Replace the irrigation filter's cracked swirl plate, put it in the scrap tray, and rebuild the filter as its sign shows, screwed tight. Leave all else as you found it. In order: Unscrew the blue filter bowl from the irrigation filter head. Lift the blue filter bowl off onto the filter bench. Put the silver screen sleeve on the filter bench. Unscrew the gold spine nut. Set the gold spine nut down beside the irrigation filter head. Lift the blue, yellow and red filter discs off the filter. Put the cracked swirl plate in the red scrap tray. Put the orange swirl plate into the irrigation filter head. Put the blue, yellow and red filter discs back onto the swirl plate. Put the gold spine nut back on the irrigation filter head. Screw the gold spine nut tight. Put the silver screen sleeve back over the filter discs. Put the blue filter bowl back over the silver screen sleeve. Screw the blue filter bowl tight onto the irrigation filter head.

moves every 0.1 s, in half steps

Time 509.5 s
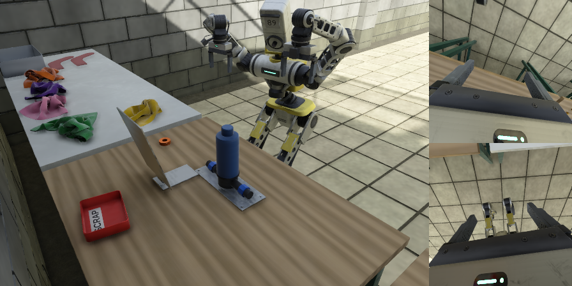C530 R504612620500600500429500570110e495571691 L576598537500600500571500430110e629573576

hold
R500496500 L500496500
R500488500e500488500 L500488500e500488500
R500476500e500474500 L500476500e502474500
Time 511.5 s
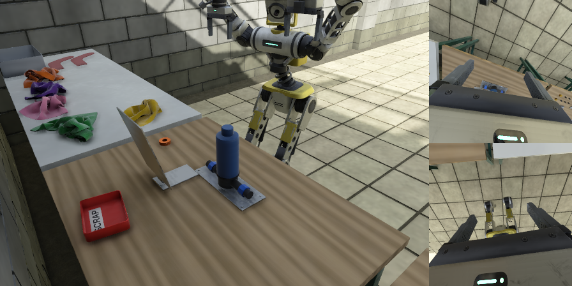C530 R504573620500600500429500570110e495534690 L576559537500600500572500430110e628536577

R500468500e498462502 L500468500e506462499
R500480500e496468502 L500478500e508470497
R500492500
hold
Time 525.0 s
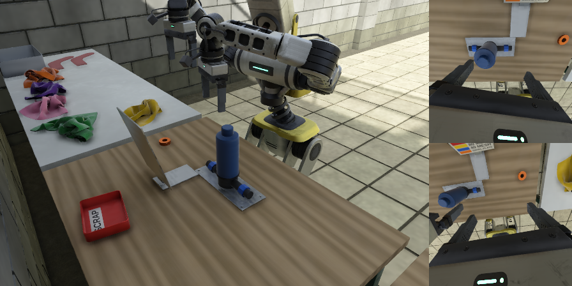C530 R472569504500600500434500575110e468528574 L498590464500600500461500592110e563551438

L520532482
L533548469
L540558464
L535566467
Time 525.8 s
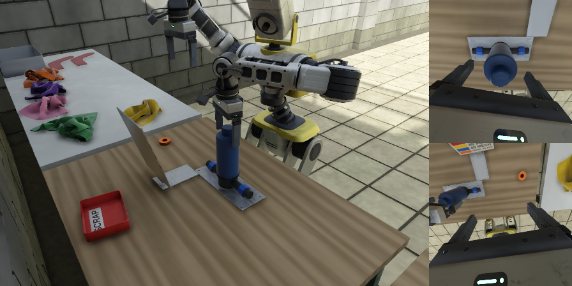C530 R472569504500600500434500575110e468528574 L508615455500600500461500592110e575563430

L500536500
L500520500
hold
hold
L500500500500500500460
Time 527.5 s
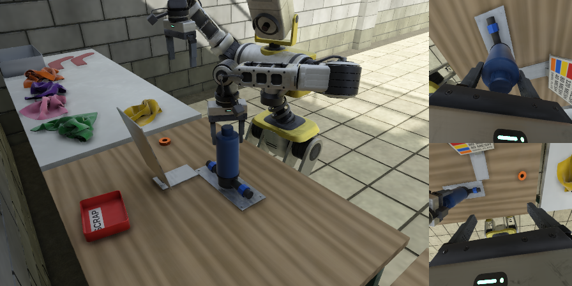C530 R472569504500600500434500575110e468528574 L508618455500600500401500489070e575561431

L500498500500390500500
L500498500500390500500e503482506
L500498500500390500500
L500498500500390500500
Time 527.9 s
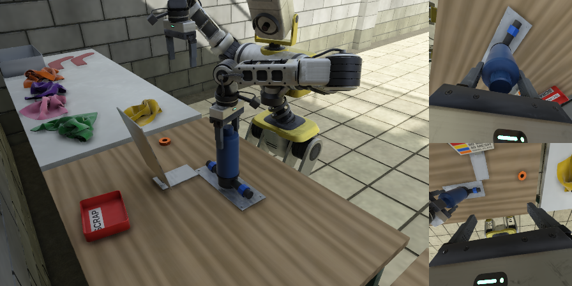C530 R472569504500600500434500575110e468528574 L508618455500600500450500413070e576557432

L500498500500390500500e501480508
L500498500500390500500
L500498500500390500500e501478510
L500498500500390500500
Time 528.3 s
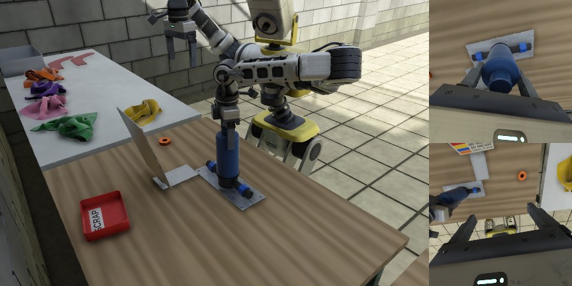C530 R472569504500600500434500575110e468528574 L508618455500600500530500405070e576553434

L500498500500390500500
L500498498500390500500e499478512
L500500498500390500500
L500500498500390500500
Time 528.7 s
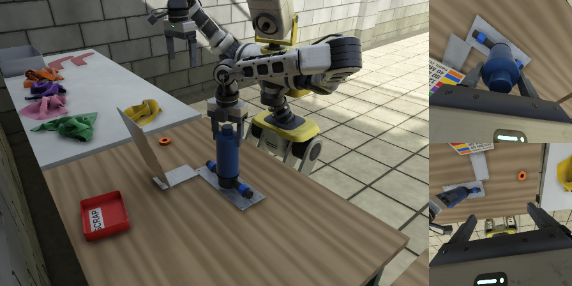C530 R472569504500600500434500575110e468528574 L508618455500600500591500458070e576549436

L500500498500390500500e498474516
L500500498500390500500
L500500498500390500500
L500500498500396500500e496474518
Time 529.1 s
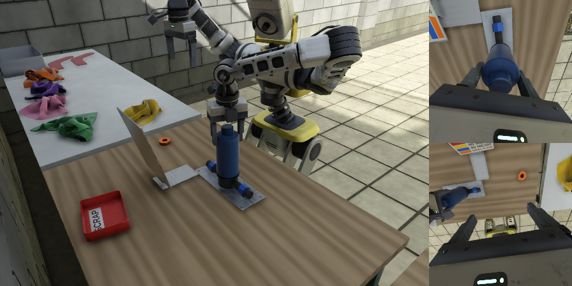C530 R472569504500600500434500575110e468528574 L508618455500600500592500539070e575544439

L500500498500436500500
L500500498500478500500
hold
hold
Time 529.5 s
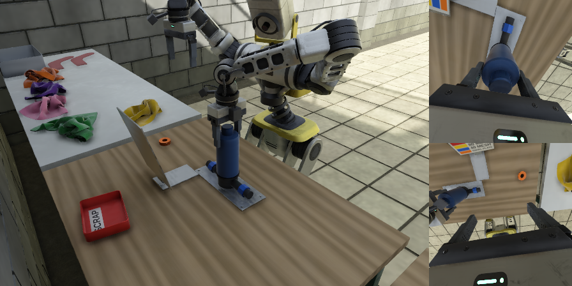C530 R472569504500600500434500575110e468528574 L508618455500600500577500564070e575541441

L500500498500502500512
L500500498500510500500
L500500498500550500500
L500500498500590500500
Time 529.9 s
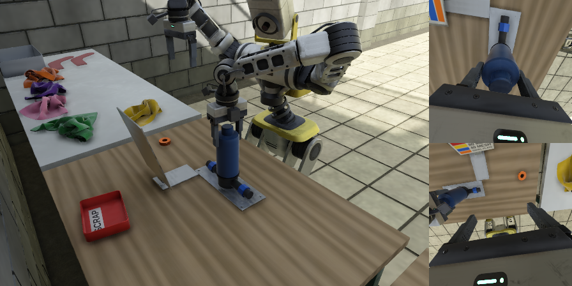C530 R472569504500600500434500575110e468528574 L508618455500600500590500543073e575543440

L500500498500608500500e504524484
L502500500500612500500
L500500502500610500500
L500500502500610498500e499520488
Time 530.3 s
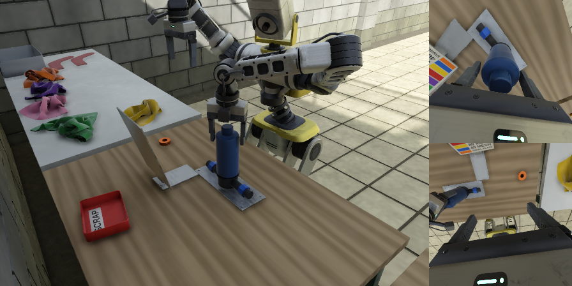C530 R472569504500600500434500575110e468528574 L508618455500600500593500462082e576548436

L500500500500610500500
L500500500500610500500
L500500500500610500500e499518492
L500500500500610500500
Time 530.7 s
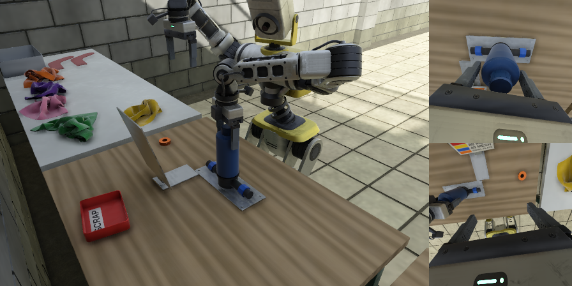C530 R472569504500600500434500575110e468528574 L508618455500600500544500410082e576553434

L500500500500610500500
L500502500500610500500e499516492
L500502500500610500500
L500500500500610500500
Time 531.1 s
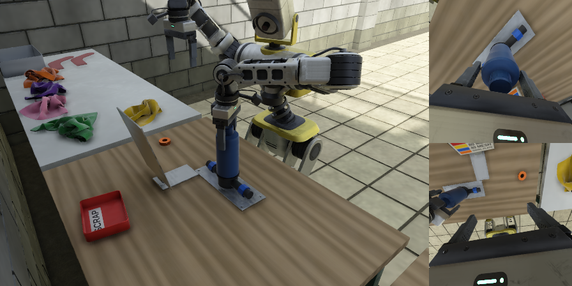C530 R472569504500600500434500575110e468528574 L508618455500600500453500412082e576557432

L500500500500610500500e498514496
L500500500500610500500
L500500500498610500500
L500500500500610500500e498512496
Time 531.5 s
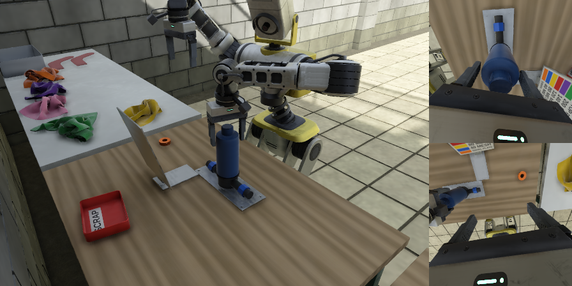C530 R472569504500600500434500575110e468528574 L508618455500600500403500476082e575561431

L500500500500610500500
L500500500500610500500
L500500500500610500500e500512496
L500500500500604500500
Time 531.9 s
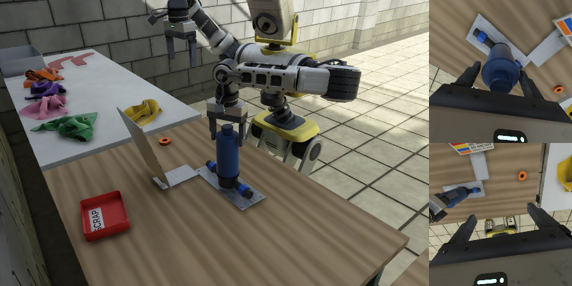C530 R472569504500600500434500575110e468528574 L508618455500600500416500555082e575563430

L500500500500572500500
L500500500500534500460
L500500500500510500460
L500500500500492500460
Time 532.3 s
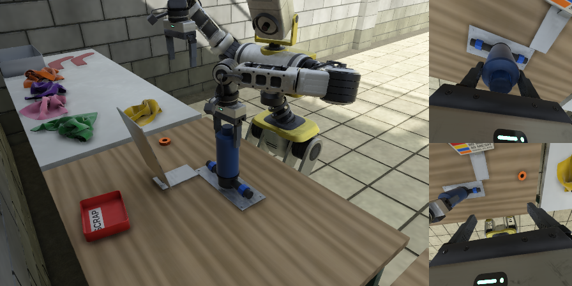C530 R472569504500600500434500575110e468528574 L508618455500600500432500573071e575565429

L500500500500450500490e504488502
L500500500500406500490
L500500500500388500490
L500500500500384500500e504484504
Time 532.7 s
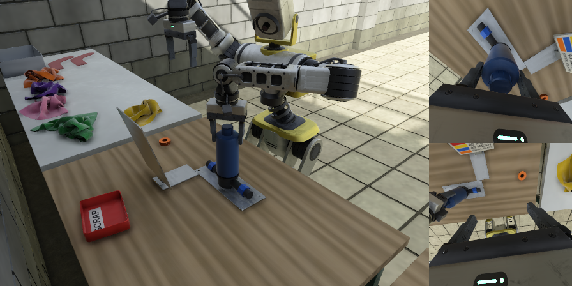C530 R472569504500600500434500575110e468528574 L508618455500600500401500513071e575563430

L500500500500384500500
L500500500500384500500e501482506
L500500500500384500500
L500500500500384500500e501482506
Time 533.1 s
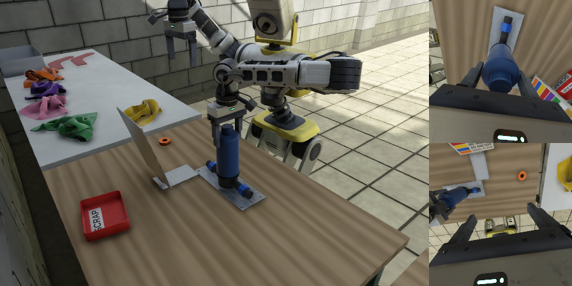C530 R472569504500600500434500575110e468528574 L508617455500600500426500432071e576559431

L500500500500386500500
L500500500500386500500e501482508
L500500500500384500500
L500500500500384500500e501480508
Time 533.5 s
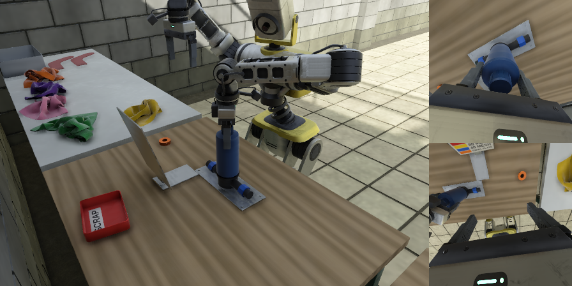C530 R472569504500600500434500575110e468528574 L508617455500600500505500400071e576555433

L500500500500384500500
L500500500500384500500e499478510
L500500500500384500500
L500500498500384500500e499478512
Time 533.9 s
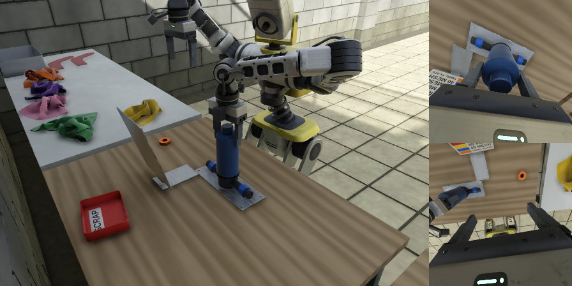C530 R472569504500600500434500575110e468528574 L508617455500600500580500440071e576551435

L500500498500384500500
L500500498500384500500e498476516
L500500498500384500500
L500500498500384500500e498474518
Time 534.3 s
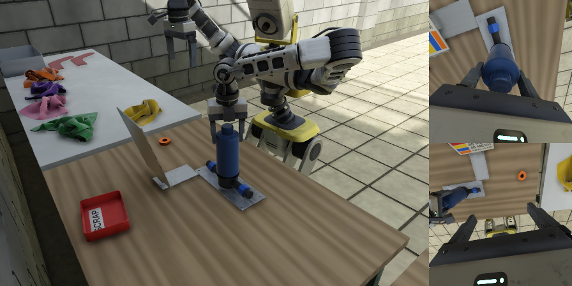C530 R472569504500600500434500575110e468528574 L508617455500600500597500523071e576545438

L500500498500386500500
L500500498500394500500
L500500498500432500500
hold
